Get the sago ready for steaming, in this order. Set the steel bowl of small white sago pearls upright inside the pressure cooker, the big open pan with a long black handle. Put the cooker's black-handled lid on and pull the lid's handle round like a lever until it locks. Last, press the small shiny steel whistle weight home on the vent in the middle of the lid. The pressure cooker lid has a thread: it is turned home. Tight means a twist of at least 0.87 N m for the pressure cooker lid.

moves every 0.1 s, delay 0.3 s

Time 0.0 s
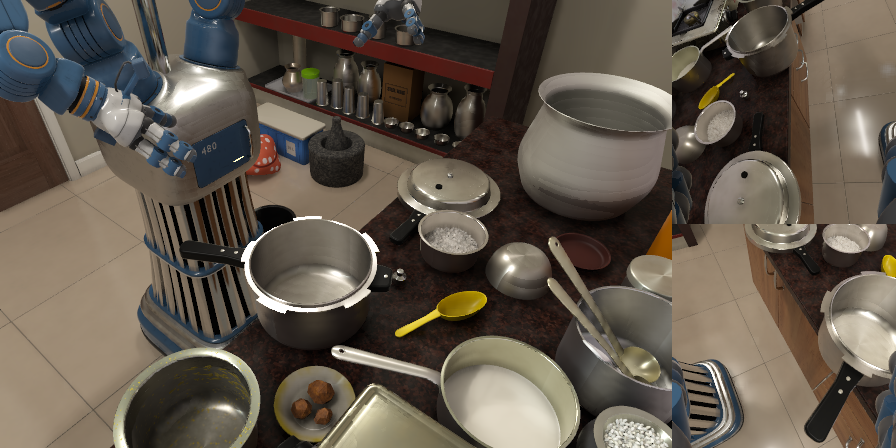C540 R430599413569566531541501409115t500428616i515570617m485570617e359516446 L523589509470557423420529553114t500572616i515429617m485429617e475522574

hold
R500502500 L500502500
R500509500e500509500 L500509500e500509500
R500517500e500518500 L500518500e500518500
R500523501e500522499 L499524500e500522500
R500524500e500522498 L499524501e501521500
R499522500e500521499 L500521501e501521500
R499520500e500520500 L500519500e500520500
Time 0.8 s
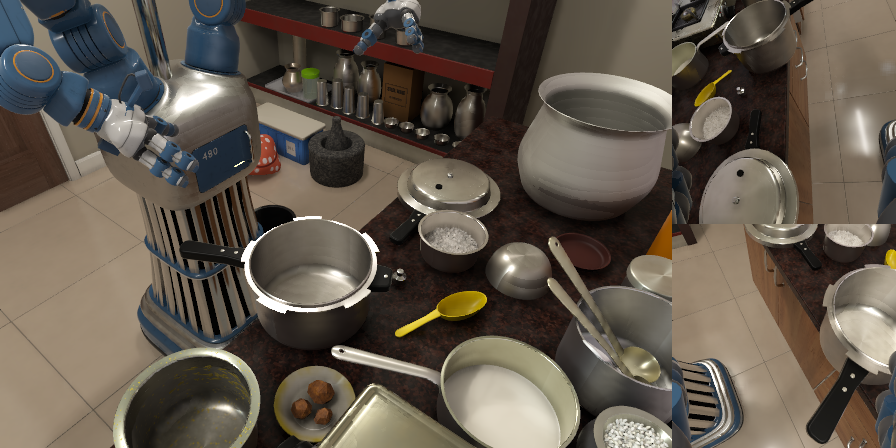C540 R430607413569566531541501409115t500428616i515570617m485570617e359522446 L523597509470557423420529553114t500572616i515429617m485429617e476529574

R500519500e500519501 L500518500e500520500
R500515500e500518503 L500515500e498518500
R500507500e499512504 L500507500e497512500
hold
R499499501
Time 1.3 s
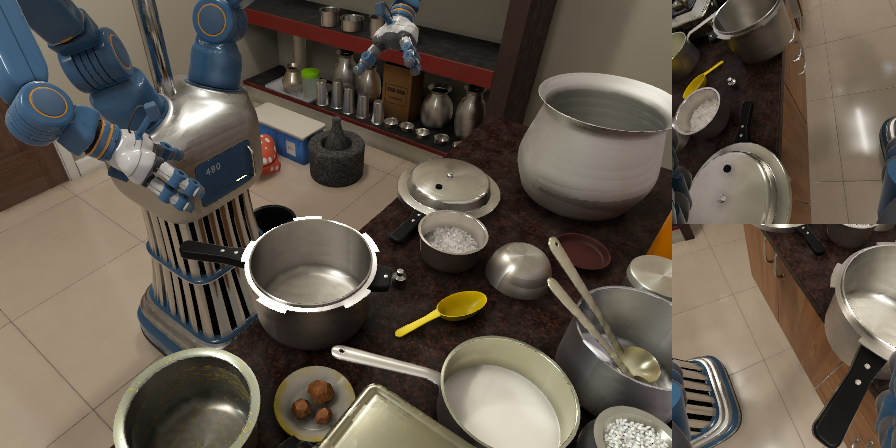C540 R430617413569566531541501409115t500428616i515570617m485570617e359531445 L523607509470557423420529553114t500572616i515429617m485429617e476538574

hold
R500501500
Rt500501500i500498500m500498500
R509500501501504501500t500507500i500493500m500493500
R521500502503508502500t500512500i500488500m500488500
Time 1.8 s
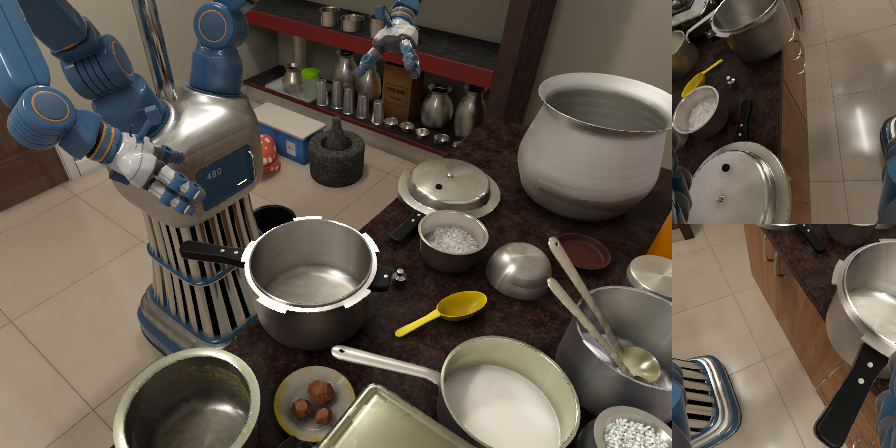C540 R430618413569566531541501409115t500428616i515570617m485570617e359534447 L523608509470557423420529553114t500572616i515429617m485429617e475541574

R533500503505512502500t500511500i500489500m500489500
R540500504506516502500t500510499i500490499m500490499
R543500505507517503500t500510499i500490499m500490499
R544500505507517504500t500511500i500489500m500489500
R544501504506518503500t500511500i500488500m500488500
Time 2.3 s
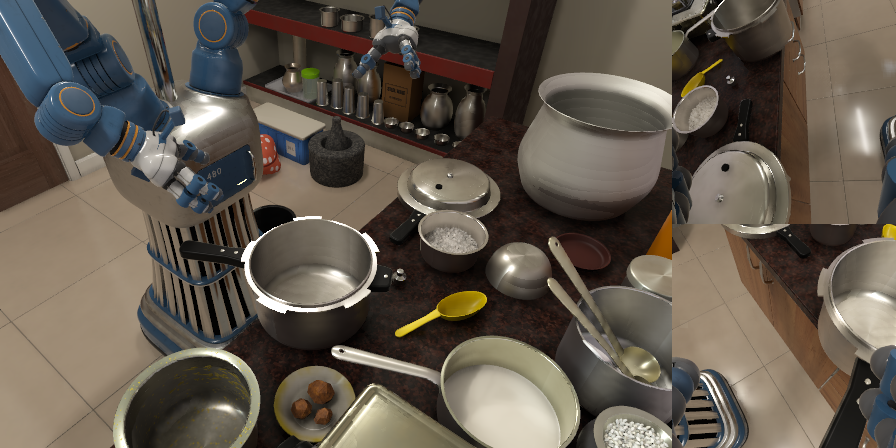C540 R443618414571566523524508403094t500441616i515557618m485557618e363535446 L523608509470557423420529553114t500572616i515429617m485429617e475541574

R544503504506518503500t500512500i500488500m500488500
R543503504507517503500t500511500i500488500m500488500
R544503504507517503500t500512500i500488500m500488500
R544503504506518503500t500512500i500488500m500488500
R544503504506518503500t500508500i500493500m500493500
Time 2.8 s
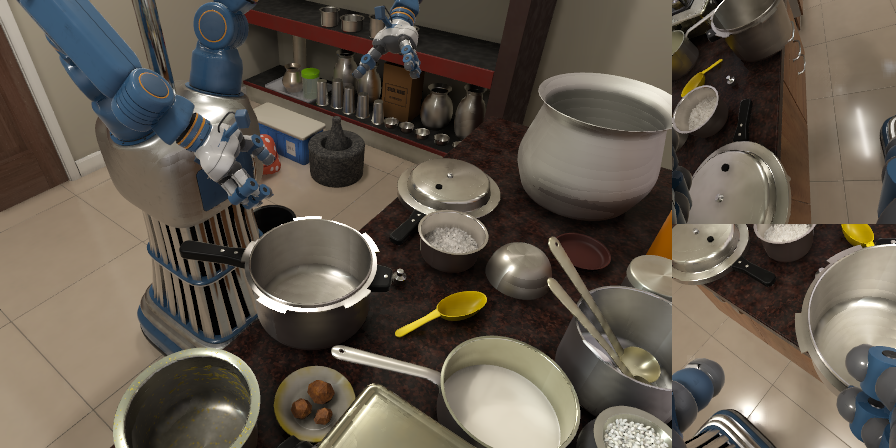C540 R466619417572569510494521402066t500455616i515543617m485543617e372536444 L523608509470557423420529553114t500572616i515429617m485429617e475541574

R544504504507517503500t500508497i500493498m500493498
R544504504507517503500t500503500i500497500m500497500
R543505504506518504500t500504499i500497499m500497499
R542506504506518504500t500511496i500491497m500491497
R540510504507517503500t500502500i500498500m500498500
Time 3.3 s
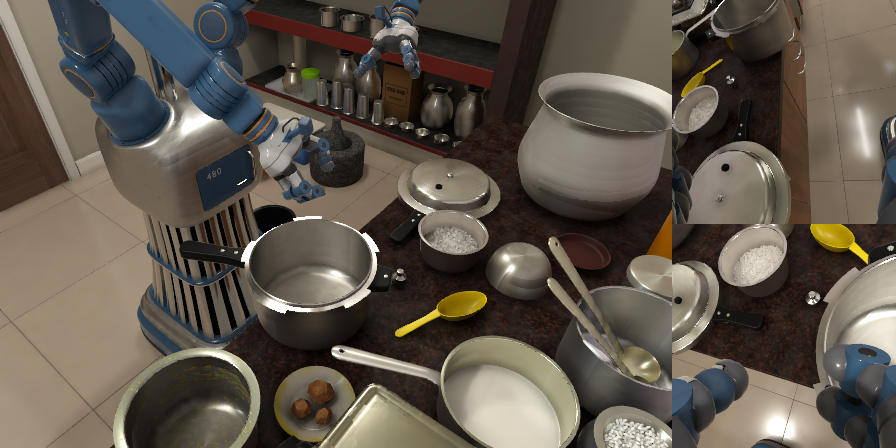C540 R490622419568573496461532413040t500469615i515531617m485531617e393538448 L523608509470557423420529553114t500572616i515429617m485429617e475541574

R538515504507518503500t500505498i500495499m500495499
R536520503506518503500t500496503i500503502m500503502
R534523504506517503500t500501500i500499500m500499500
R531526503506517503500t500497502i500502501m500502501
R527527502506516502500
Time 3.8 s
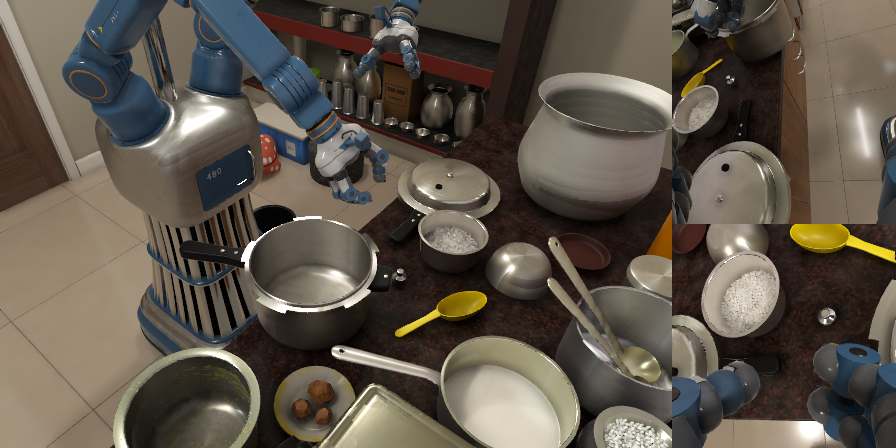C540 R515629422558579483431538439029t500474614i515526616m485526616e426550469 L523608509470557423420529553114t500572616i515429617m485429617e475541574

R520522502505512501500
R513515502503508501500
R506507501501504501500t500499500
R502502500
hold
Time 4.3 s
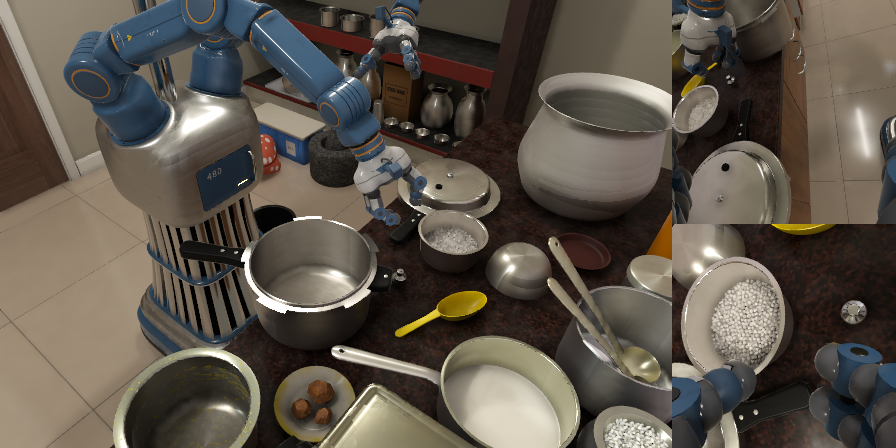C540 R528641423550584478417539460033t500472616i515527617m485527617e440567477 L523608509470557423420529553114t500572616i515429617m485429617e475541574

R499500500
hold
R503506499500500499500
R508514496
R512521494501500499500
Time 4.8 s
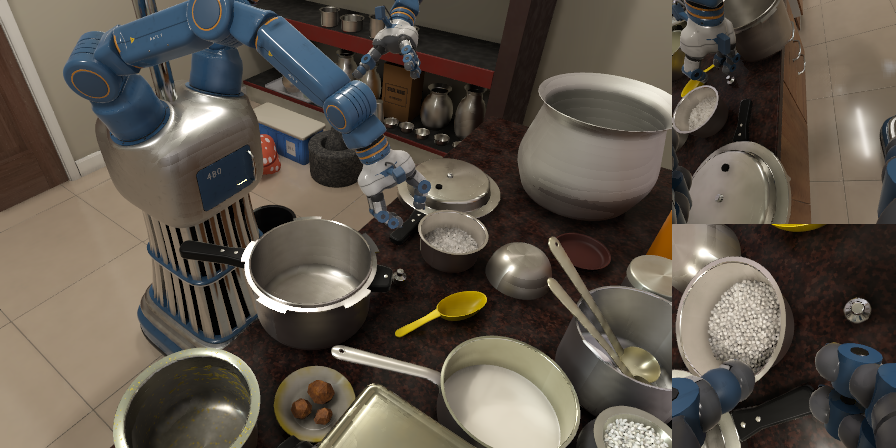C540 R529642423549584477416539462033t500471616i515527617m485527617e442571477 L523608509470557423420529553114t500572616i515429617m485429617e475541574

R514523493
R514522494
R512520494
R509516495
R506511497500500499500
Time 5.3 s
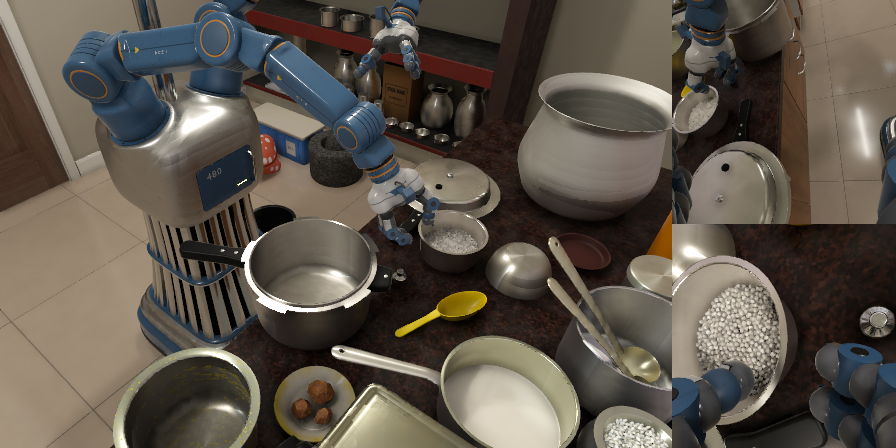C540 R535652421550584478416540463034t500471616i515527617m485527617e444582473 L523608509470557423420529553114t500572616i515429617m485429617e475541574

R504505499
hold
hold
hold
hold
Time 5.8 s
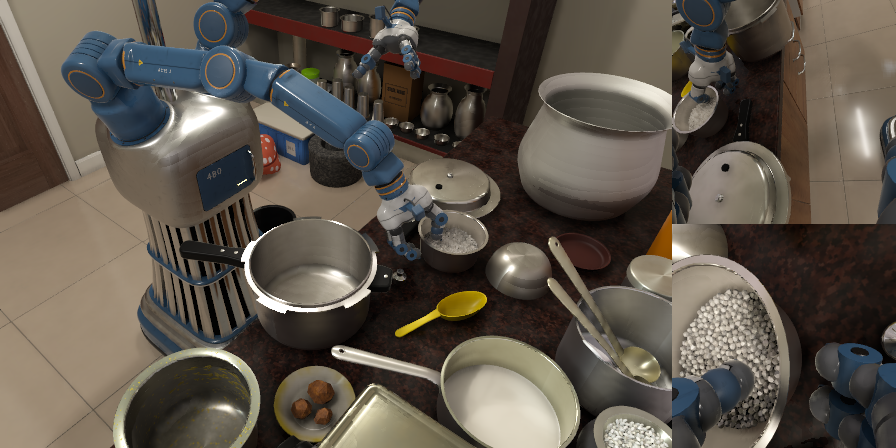C540 R539658419551583478417541463034t500471616i515527617m485527617e445596468 L523608509470557423420529553114t500572616i515429617m485429617e475541574

hold
R499499501
hold
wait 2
R497499500500500502500t500504500i500496500m500496500
R494499501500501504500t500505500
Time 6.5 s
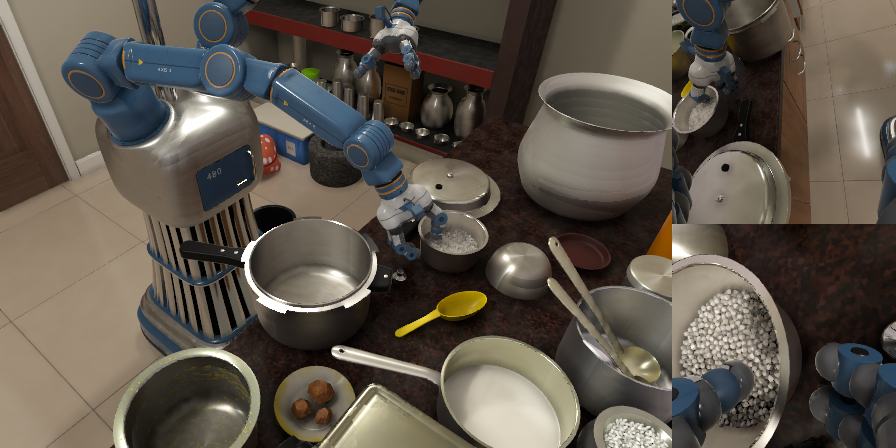C540 R538658419551583478417541463034t500471616i515527617m485527617e445595468 L523608509470557423420529553114t500572616i515429617m485429617e475541574

R492499502500502505500t500505500i500496500m500496500
R491499502499502505500t500505500i500495500m500495500
R491500502499502505500t500505500
R491500502500502505500t500501500i500495500m500495500
R491500501500502505500t500500499i500495500m500495500
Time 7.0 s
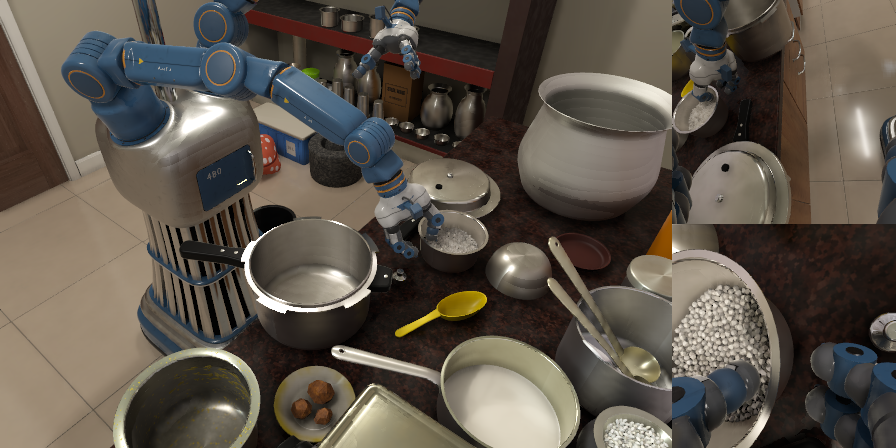C540 R536658419545586477414536464026t500476616i515524617m485524617e446594470 L523608509470557423420529553114t500572616i515429617m485429617e475541574

R492500501500502505500i500495500m500495500
R494500501500501504500i500495500m500495500
R496500501500501502500i500495500m500495500
Ri500494502m500494502
R499499501500500501500t500501500i500493502m500493502
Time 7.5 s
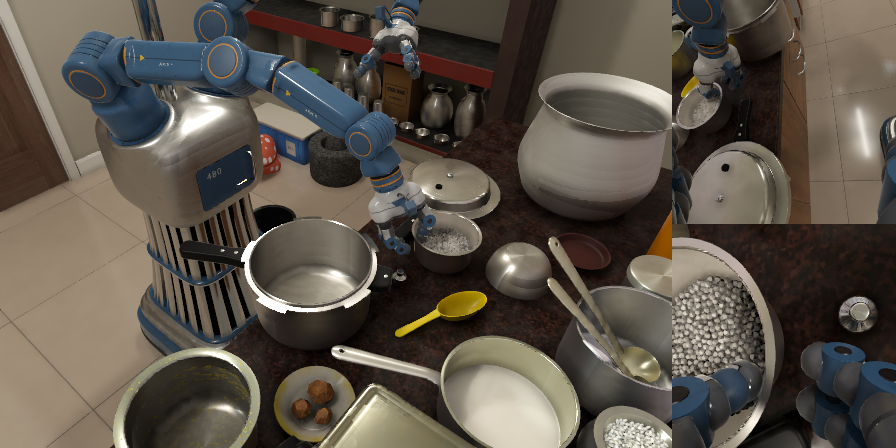C540 R532658420537589475410528467020t500476616i515518618m485518618e446593471 L523608509470557423420529553114t500572616i515429617m485429617e475541574

Rt500500501i500492500m500492500
Rt500500501
Rt500502499
Rt500509495i500493496m500493496
Rt500516491i500488492m500488492
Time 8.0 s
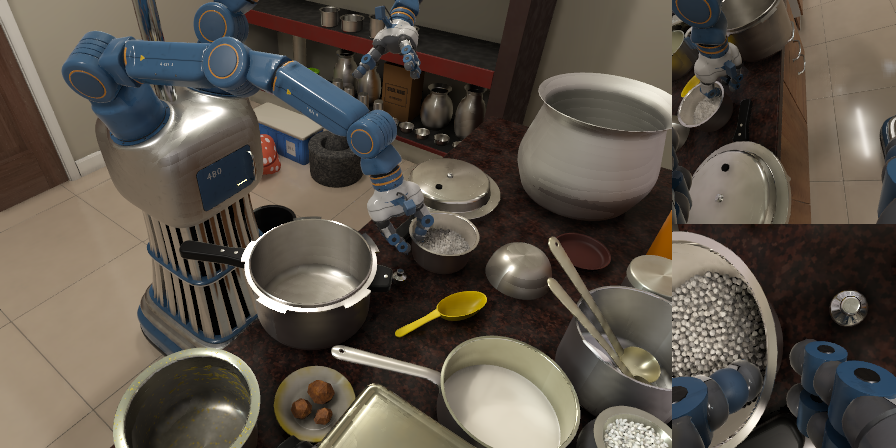C540 R531658420535590475409526468014t500475616i515512620m485512620e446593471 L523608509470557423420529553114t500572616i515429617m485429617e475541574

Rt500520487i500485488m500485488
R500499500t500514491i500489491m500490492
R502498501t500509494i500490494m500494497
R503498501t500507496i499492496m500495498
hold
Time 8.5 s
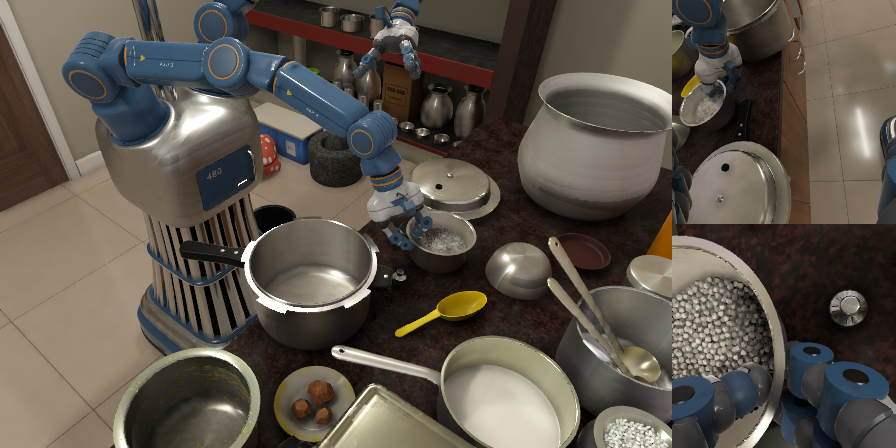C540 R531658420534591475409526468000t500483612i516503616m485501614e446594471 L523608509470557423420529553114t500572616i515429617m485429617e475541574

R501499501
Rt500509495i499492495
hold
hold
hold
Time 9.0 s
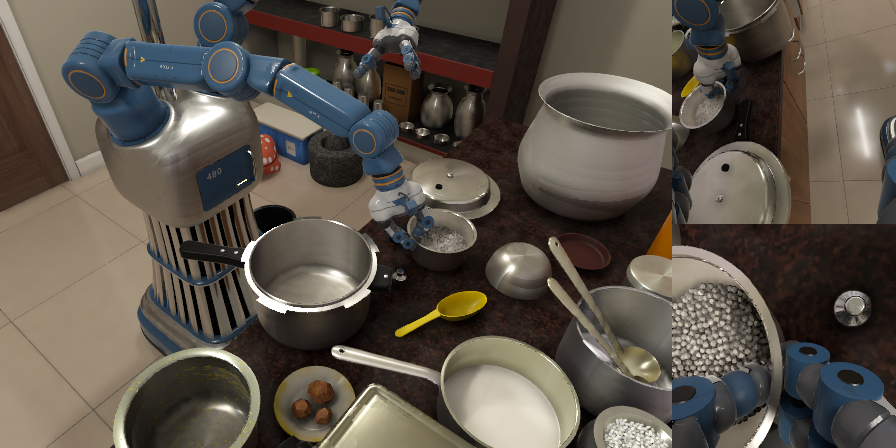C540 R532658421534591475409526468000t500482613i516503617m484500615e446595470 L523608509470557423420529553114t500572616i515429617m485429617e475541574

R498486501
R496471502
R492458502t500510494i499491495m501493496
R487451502t500513492i499490494m501490494
R485448503t500516489i499488492m501488492
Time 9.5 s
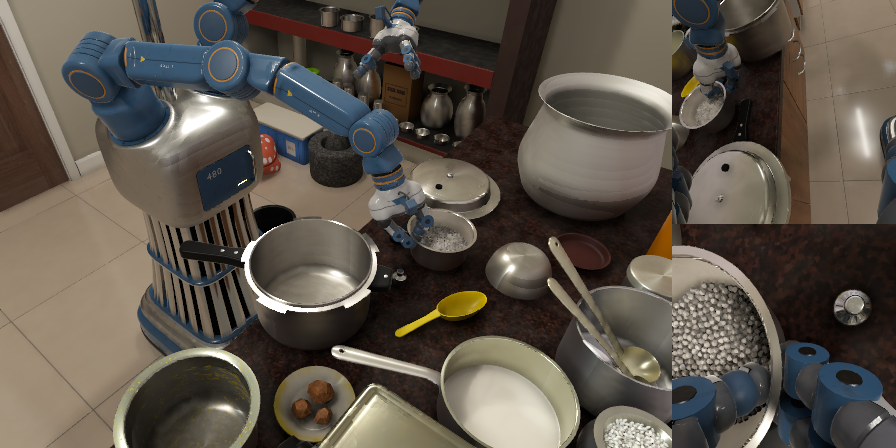C540 R532656421534591475409525468000t500482614i515503617m484501615e446593471 L523608509470557423420529553114t500572616i515429617m485429617e475541574

R482450502t500517488m501488491
R478452497500499499500t500521486i499486490m501486489
R475455491e484464506
R470464483500497500500
R466474475500495500500
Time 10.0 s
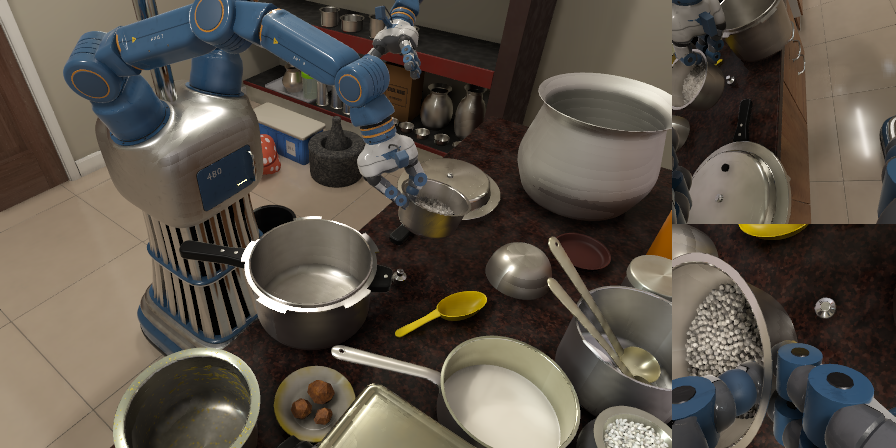C540 R525631422534591475409525468000t500481615i516501616m485500615e442571477 L523608509470557423420529553114t500572616i515429617m485429617e475541574

R464485467500495499500i498487490m501485488
R464493464500494499500
R465497463500494500500
R465498464500494500500
R466501466501494499500
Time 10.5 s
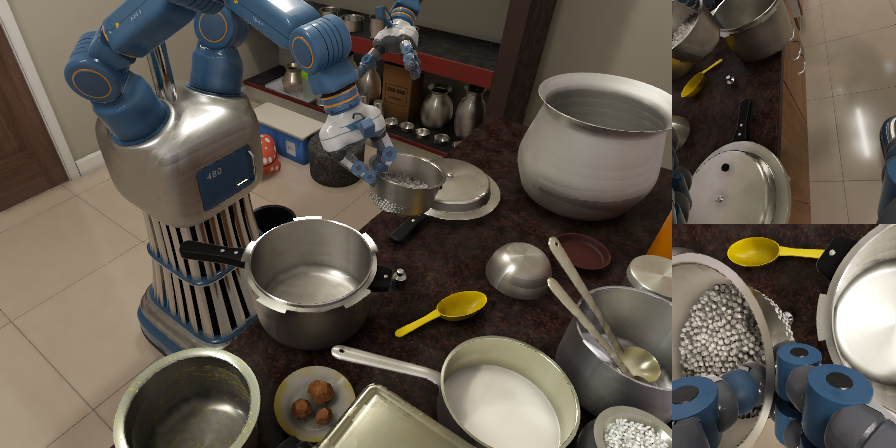C540 R508615410536590477411526461000t500482615i516500616m485500616e432554474 L523608509470557423420529553114t500572616i515429617m485429617e475541574

R466504469501494499500
R467506473500494499500
R470507478500495499500
R477506484500497499500
R484504489500498499500t500520486i498487491
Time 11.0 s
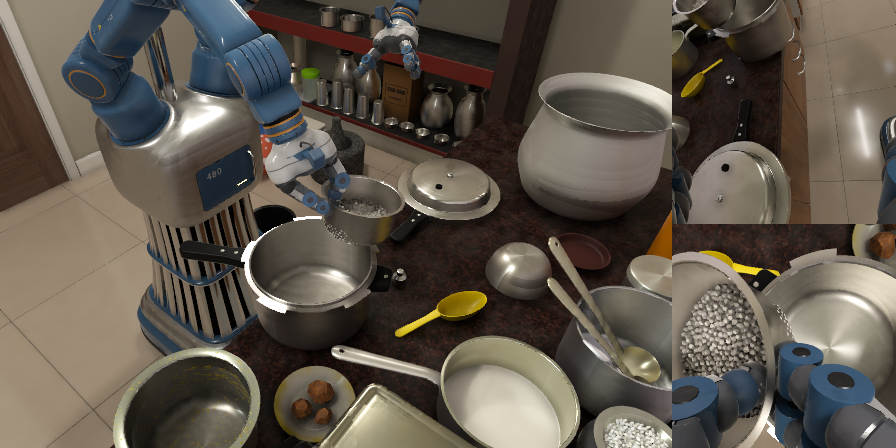C540 R489616390538591482417526451000t500482615i516501616m485500616e421550460 L523608509470557423420529553114t500572616i515429617m485429617e475541574

R491502495
R497499499
hold
hold
hold
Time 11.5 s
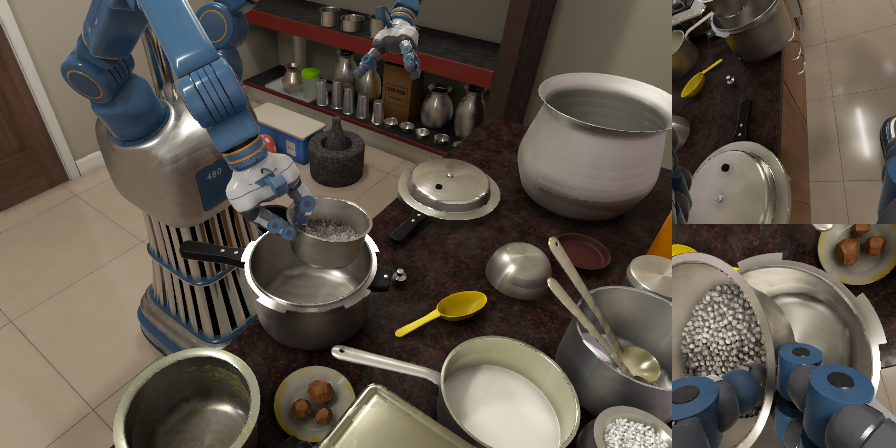C540 R478619382540590484420526446000t500482615i516501616m485500616e415549453 L523608509470557423420529553114t500572616i515429617m485429617e475541574

Ri498488491m501484487
hold
hold
hold
R499512501
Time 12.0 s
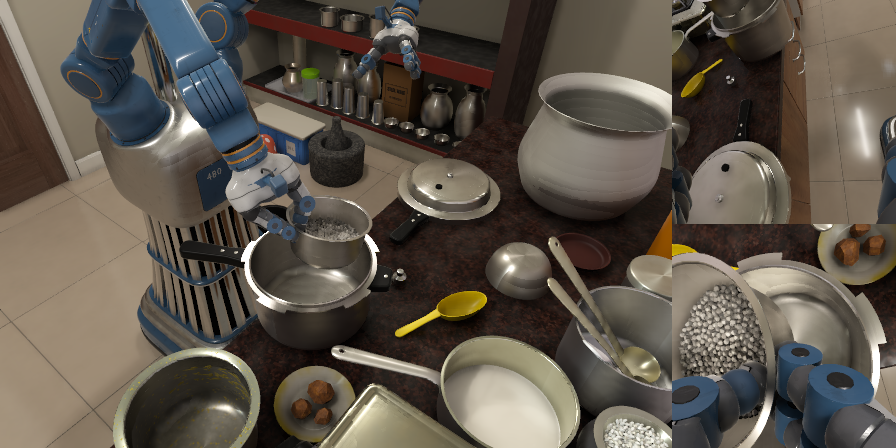C540 R478619382540590484420526446000t500482615i516501616m485500616e416549453 L523608509470557423420529553114t500572616i515429617m485429617e475541574

R499526501501500500500
R499535501501500502500
R499537501501501503500e514517497
R499537502501502505500e517520498
R499534501501502506500
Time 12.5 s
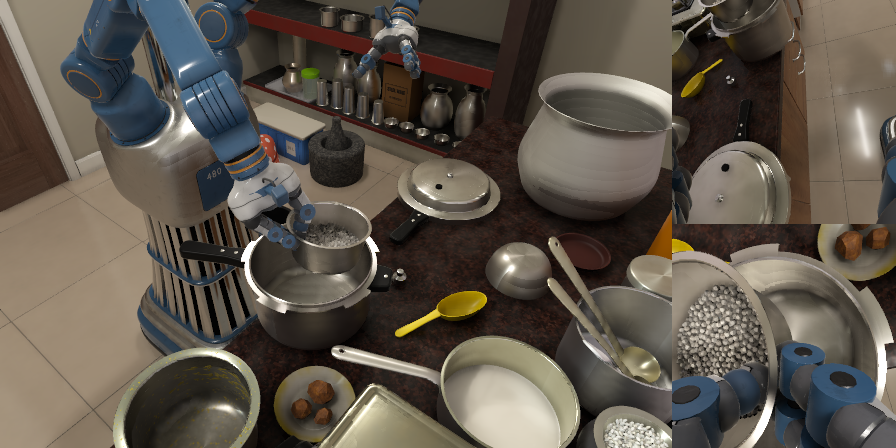C540 R478627382539591485419525447000t500483615i516502617m485500616e418553451 L523608509470557423420529553114t500572616i515429617m485429617e475541574

R499527500500502506500
R499521501500502506500
R500516501499501505500i497487491m502483486
R500513501499501504500
R500512500499501504500
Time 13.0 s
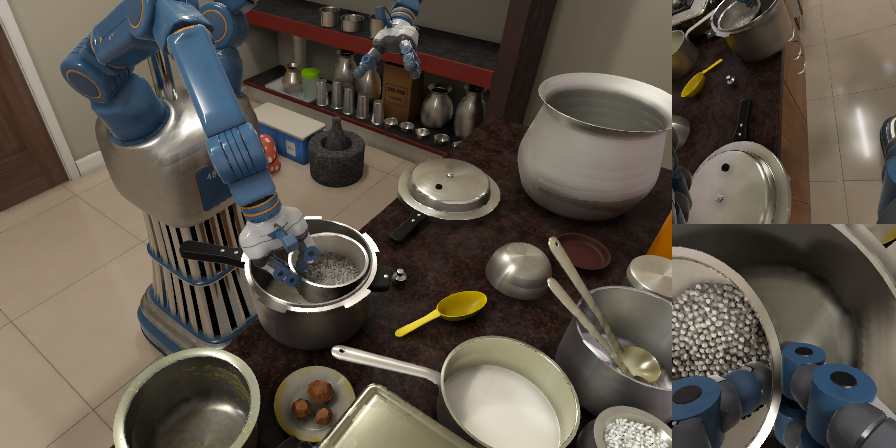C540 R478646382527595484415516449000t500483615i516502617m484501616e426564451 L523608509470557423420529553114t500572616i515429617m485429617e475541574

R500513501499501504500
R500513501499501503500
R500510500499501502500
R500507500
hold
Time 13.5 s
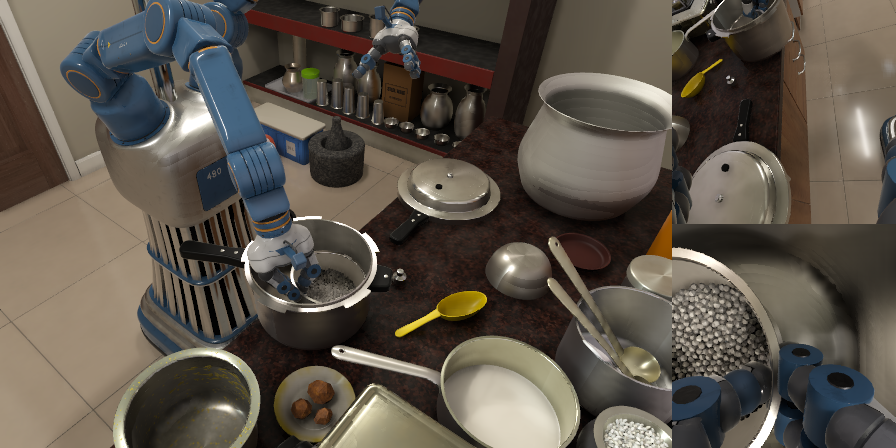C540 R478654382519596482413508451000t500484615i515501616m485500616e430570452 L523608509470557423420529553114t500572616i515429617m485429617e475541574

R500502501500500501500
hold
hold
R500503501t500514491i498491494m501487490
Rt500505497i499497498m500495497
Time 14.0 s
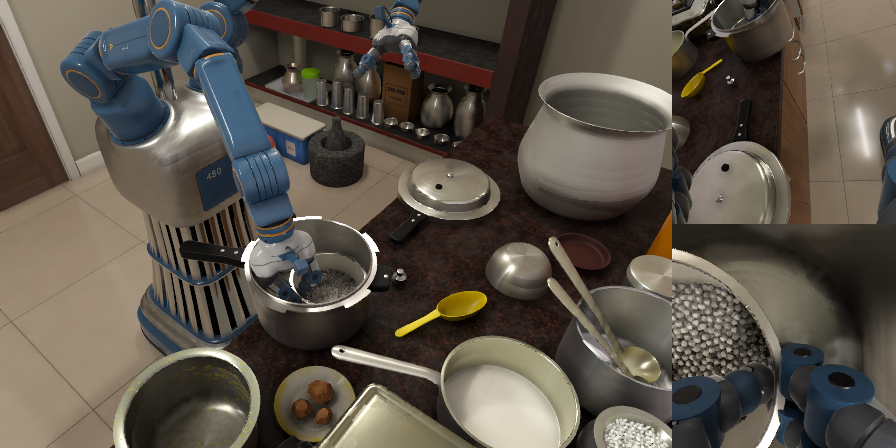C540 R478656382518596481413507452000t500484614i515502617m485500616e431571452 L523608509470557423420529553114t500572616i515429617m485429617e475541574

Rt500499500i500501500m500501500 L500500500
Rt500499500
Rt500499500i500501501m500502501
Rt500499499i499502501
R500502501500500501500t500495500i499506503m500507504
Rt500487500i499516500m500518501
Rt500487501i500518499m500527498
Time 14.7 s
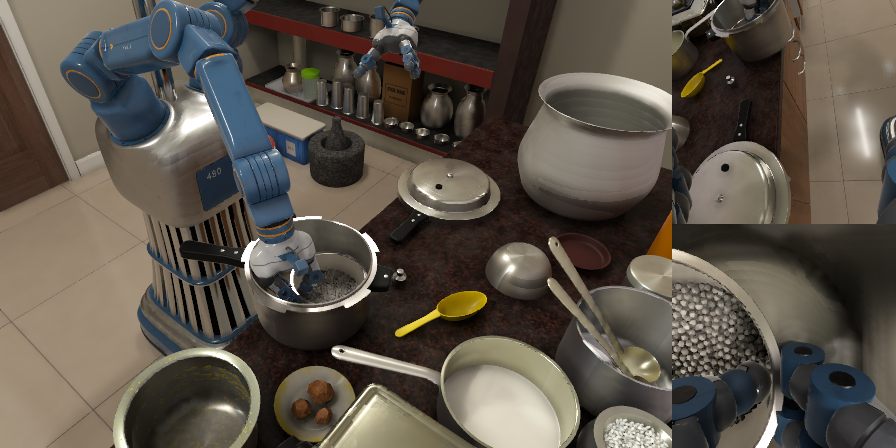C540 R478657382517597481413506452000t500481615i516503617m485500616e431571452 L523608509470557423420529553114t500572616i515429617m485429617e475541574

Rt500493501i500515500m500520500
Rt500500501i500512500m500513500
Rt500503500i500506500
Rt500504500
Rt500505500
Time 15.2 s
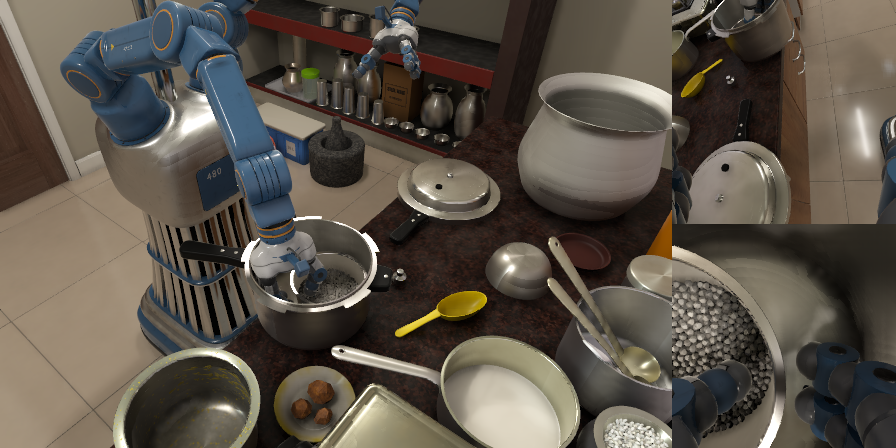C540 R478657382517597481413505452028t500470616i515519618m485521617e431572452 L523608509470557423420529553114t500572616i515429617m485429617e475541574

hold
hold
hold
R501499501
hold
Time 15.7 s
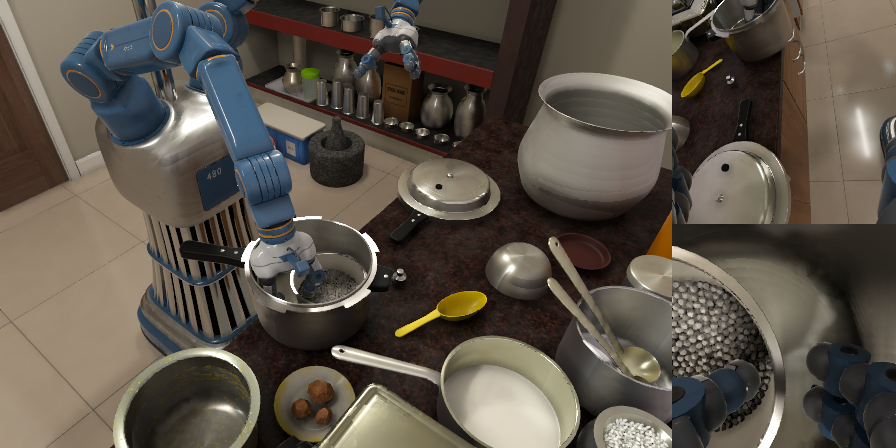C540 R478657382517597481413505452025t500475616i515522617m485523617e431572452 L523608509470557423420529553114t500572616i515429617m485429617e475541574

R501500501
R501498501
R501488501
R502476501
R503466502
R505460503
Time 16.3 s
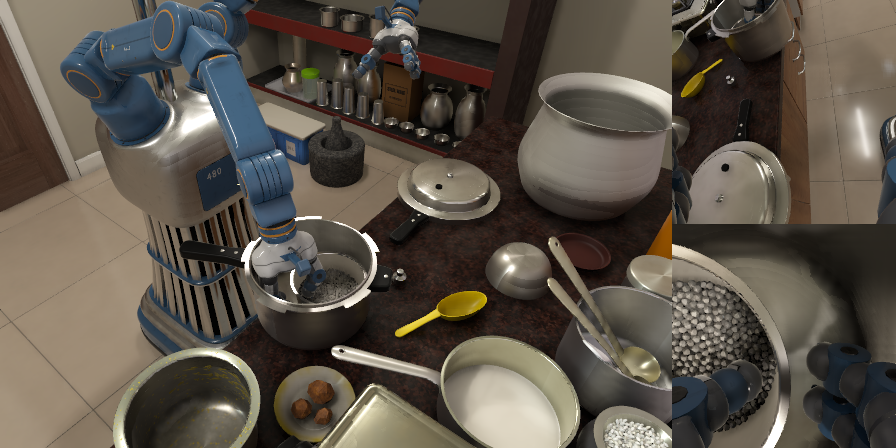C540 R479657383517597481413505452024t500476616i515522617m485523617e432572452 L523608509470557423420529553114t500572616i515429617m485429617e475541574

R507459504
R509458505
R508460504
R507465504
R505475503
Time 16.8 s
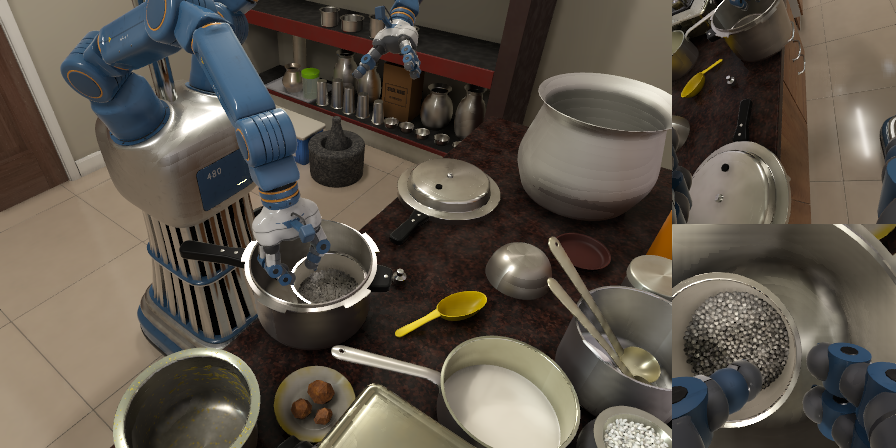C540 R482636384517597481413506452024t500476616i515522617m485523617e429563456 L523608509470557423420529553114t500572616i515429617m485429617e475541574

R503485501
R501493500
hold
hold
hold
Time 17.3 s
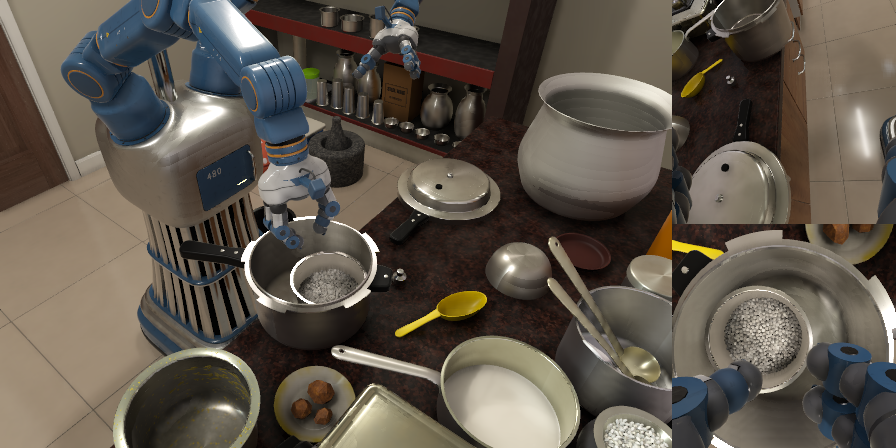C540 R485622386517597481413505452024t500476616i515522617m485523617e428561457 L523608509470557423420529553114t500572616i515429617m485429617e475541574

hold
hold
R500500501
hold
R500500500
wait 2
R503500506499495500500t500497500i500504500m500503500 L505503498501496502500
R508500513498490500500t500492500i500509500m500508500 L512506496503492505500
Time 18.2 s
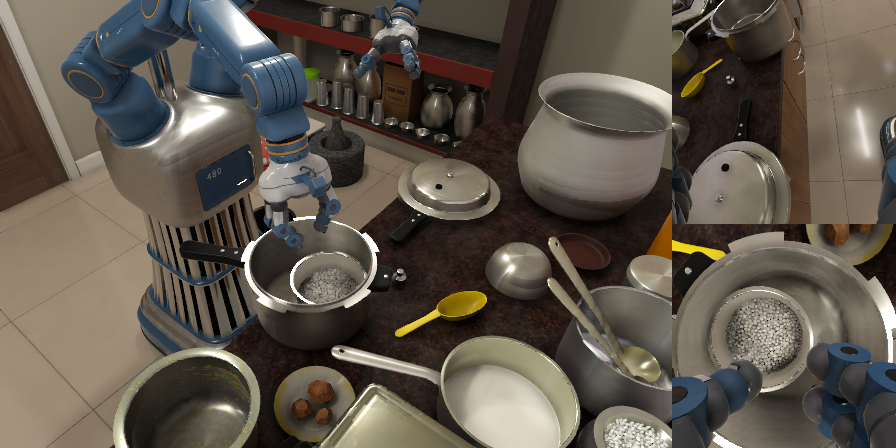C540 R485622386517597481413505452024t500476616i515522617m485523617e428561457 L523608509470557423420529553114t500572616i515429617m485429617e475541574

R511500518498486500500t500491500i500510500m500509500 L517508494505489507500
R514500521497484499500 L521510492506487508500
R514500522497482499500 L522511492506486509500
R514499523497482499500e501492512 L523511492506485509500
R514500523497482499500 L522511492506485509500
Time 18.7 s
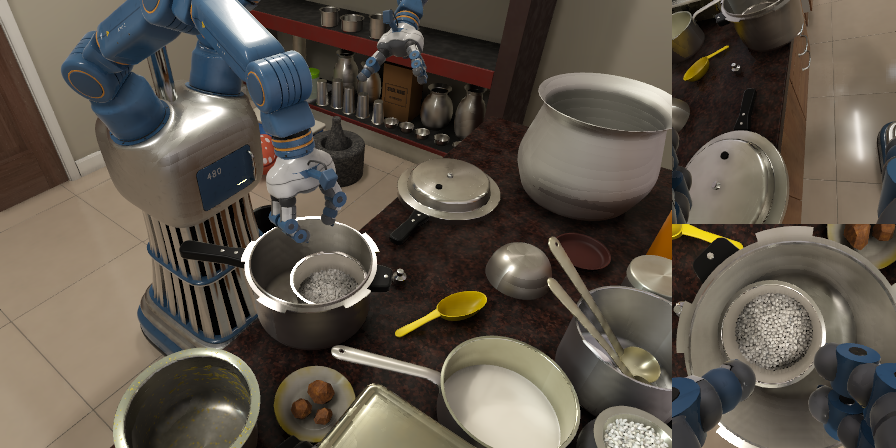C540 R489622392520596481422504438038t500469616i515529617m485529617e428557461 L529611507475559423412519543114t500572616i515429617m485429617e479544571

R514500523497482500500 L522511492506486509500
R514500523498482500500 L522511492506486509500
R514500522498482499500 L523511491506485509500
R514500523497482499500 L522512491506485509500
R514500523497482499500 L521512492506486508500
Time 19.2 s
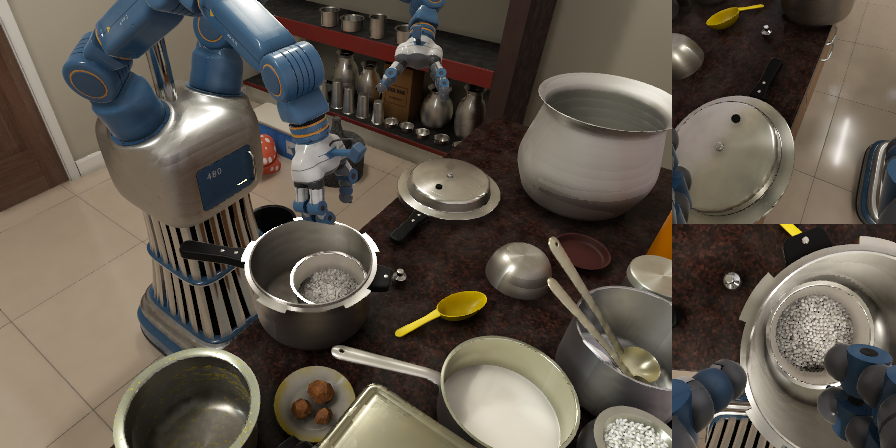C540 R497623405527595484448501415043t500466616i515532617m485532617e428553466 L542618502485564425402498519114t500572616i515429617m485429617e484550564

R514500522497482499500 L521513493506485508500
R514501522497482500500 L520515493506485509500
R514503521498482500500 L518517493506486509500
R515505520498482499500 L517518494505486509500
R514508517497483499500 L515519494505485509500
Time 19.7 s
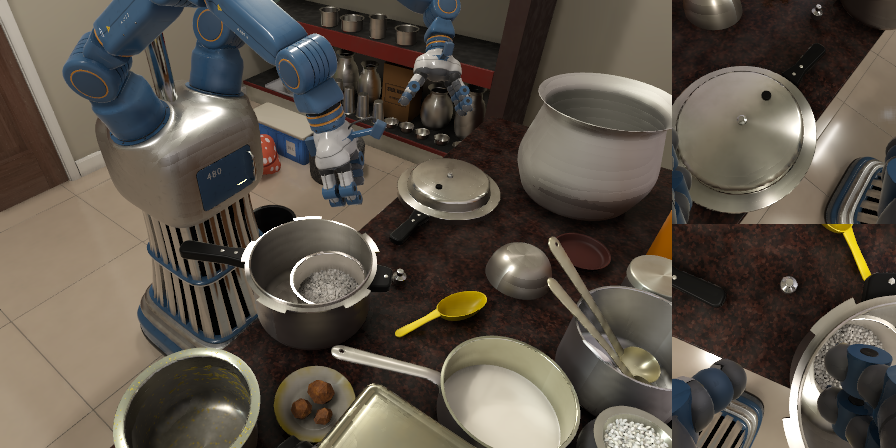C540 R504623416533594489477497403043t500466616i515533617m485532617e427552468 L553624498493570429402482492114t500572616i515429617m485429617e489556558

R513510515497483499500 L514520494506485509500
R513514513497482499500 L513520495506486508500
R514517511497482499500 L511518495505488507500
R513519510498482500500 L508513496504491505500
R513520509498482500500 L505508498502495503500
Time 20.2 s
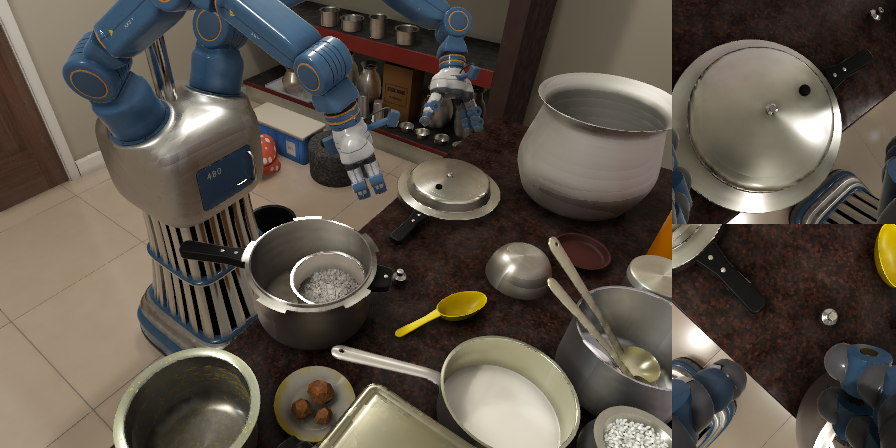C540 R512627426537593496511491401043t500466616i515533617m485532617e429554468 L562635495498577436413467463114t500572616i515429617m485429617e493567549

R513521509497482499500 L503503500501498501500
R513521509497482499500 L501501501
R513521509497482499500 L500499501500500500500
R513521509497483499500 L499499500
R512519508498484499500
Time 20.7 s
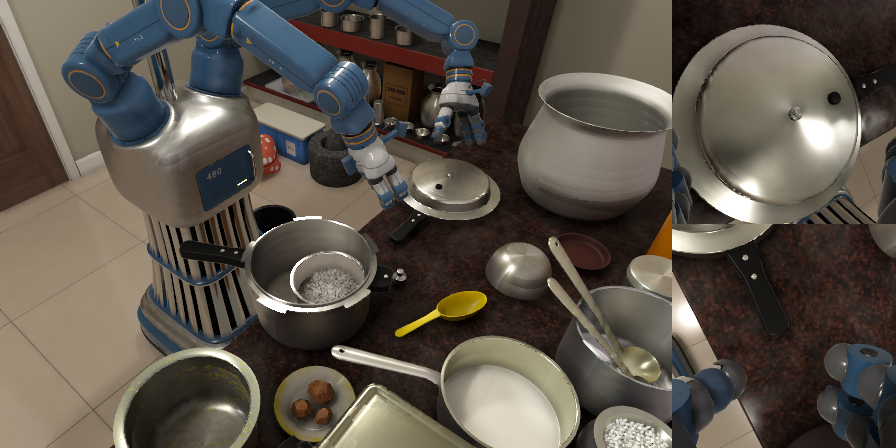C540 R520639432537593505548485413043t500466616i515533617m485532617e435566463 L567641493500580441422463449114t500572616i515429617m485429617e495574545

R510517507498485499500
R508512505498489499500
R505507504499494500500
R502503502500497500500
hold
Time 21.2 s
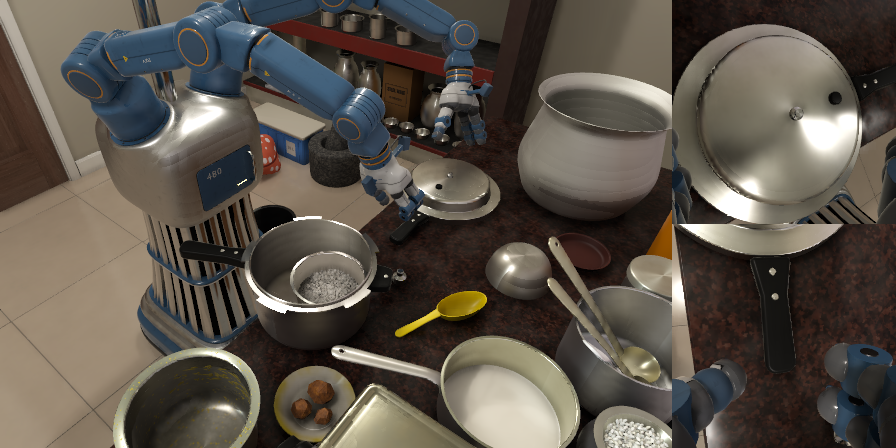C540 R526649436536592512570481431043t500466616i515533617m485532617e439578461 L567641493500580441422463449114t500572616i515429617m485429617e495574545

hold
hold
R503510500
R505521499
R505525499500501500500
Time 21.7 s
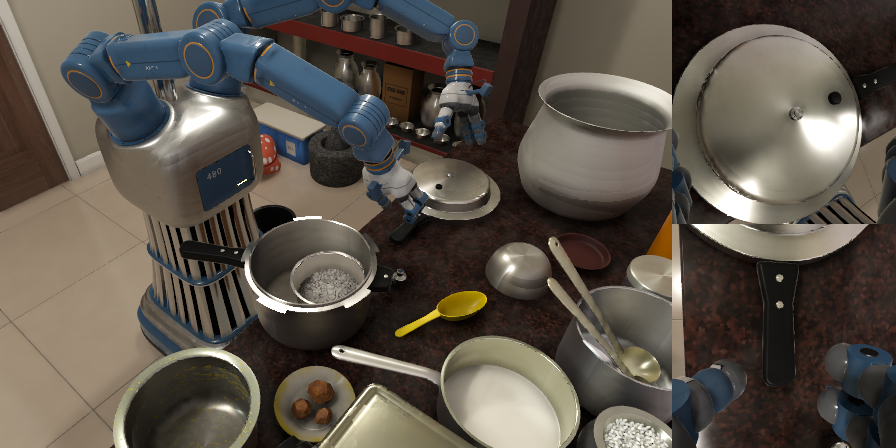C540 R528651437536592513574481436043t500466616i515533617m485532617e440582461 L567641493500580441422463449114t500572616i515429617m485429617e495574545

R504524499
R502521500
R500517501 L500500501
R495510505499502502500 L500503500
R489505510499504505500 L500505500
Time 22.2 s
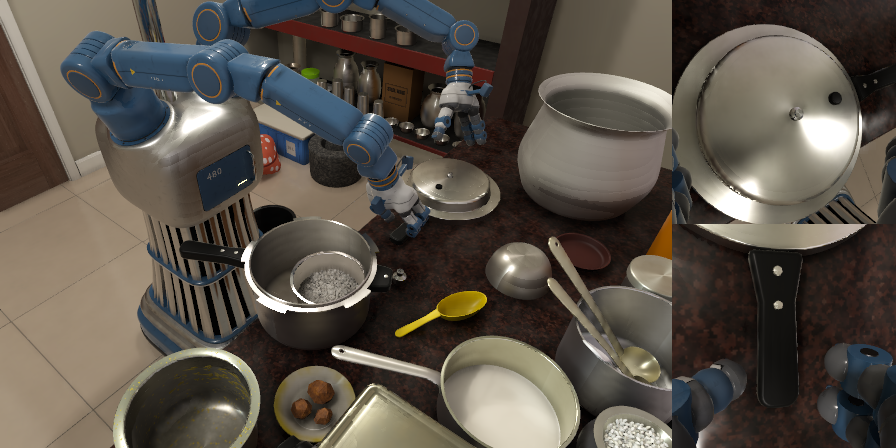C540 R530661437536593513574481435043t500466616i515533617m485532617e442592461 L567641493500580441422463449114t500572616i515429617m485429617e495574545

R487503512499506507500 L500506501
R486502513499506508500t500498501m500499500 L499507501
R487502514499506507500t500497501m500498500 L499508500
R488502513499506507500 L500508499
R488502513499506508500m500497500 L500507500
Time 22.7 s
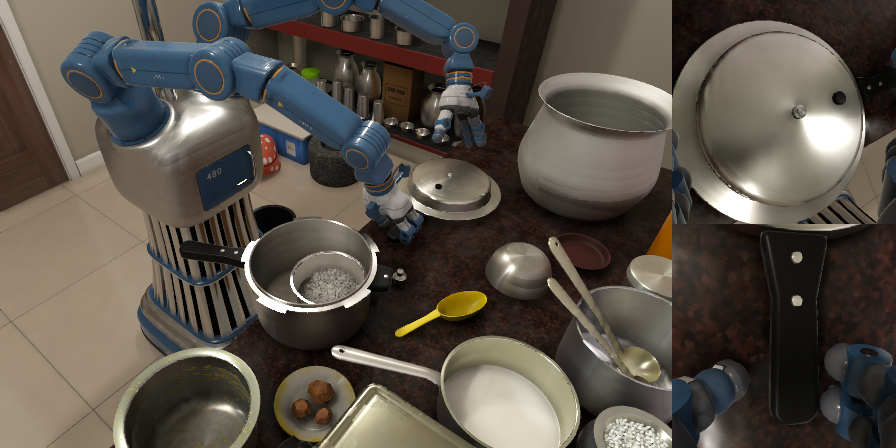C540 R527666440531595510571484432043t500468615i515533617m485534617e443589463 L567643493500580440422463449114t500572616i515429617m485429617e496575545

R489502513498506507500t500498500 L500507500
R491502511499505506500m500497500 L500507500
R493502507500504504500t500501500i499499500m500499500e504499511 L500506500
R496503504500502503500t500501500e503502507 L500505500
Rm500501500 L499503500
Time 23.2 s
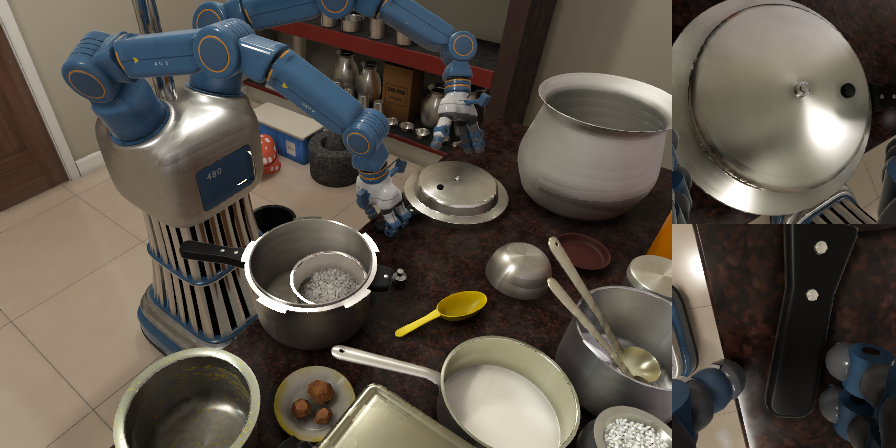C540 R521666446520598504565490424045t500465616i516533617m485533617e444583471 L567648493500580441422463449114t500572616i515429617m485429617e497577545

R501501499 L499502500
R502500496i499498500 L500501500
R502499497i500499500 L500501500
hold
hold
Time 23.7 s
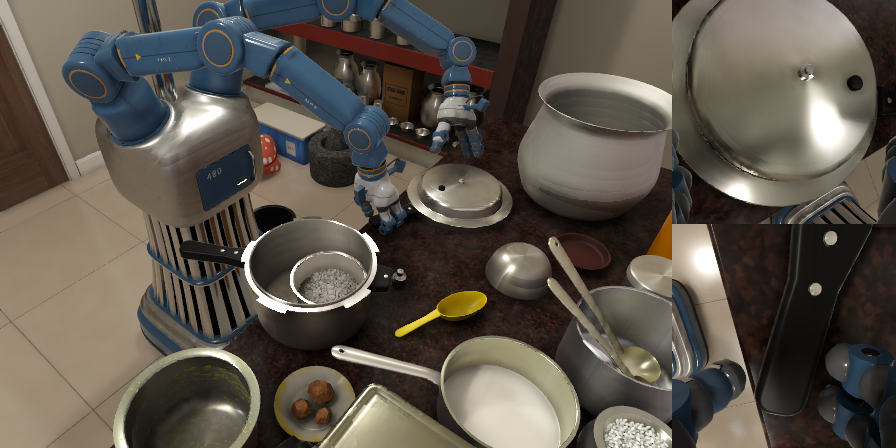C540 R519667448515599503562493422044t500466616i515533617m485532617e445583473 L567650493500580440422463449114t500572616i515429617m485429617e497579544

hold
hold
R501500502500506500500t500503500i500498500m500497500
R503500504500512500500t500505500i500496500m500495500
R503499505500514500500t500505500i500496500
R503499504500514499500t500501500i500496500m500495500
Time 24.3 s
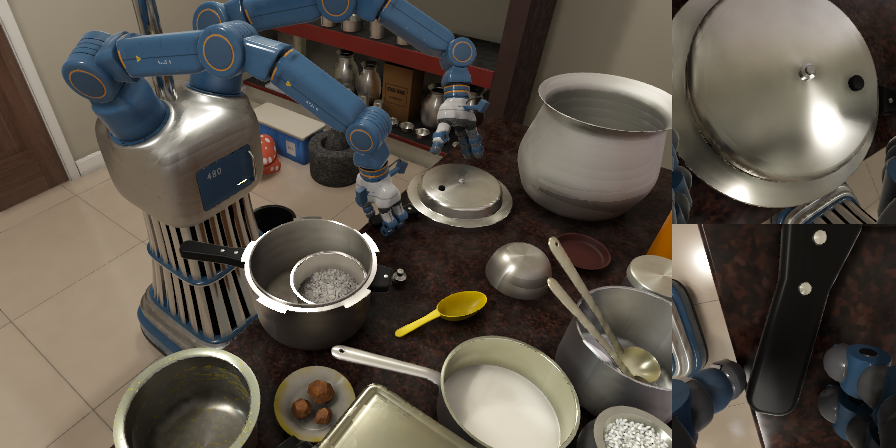C540 R520667447515599503562493422044t500466616i515532617m485532617e445584473 L567651493500580441422463449114t500572616i515429617m485429617e497579544

R502500502500509500500i500496500m500495500
Ri500496500m500495500
Rt500499500i500501500m500495500
Rt500504499i500499499m500498499
Rt500511496i500494497m500494497
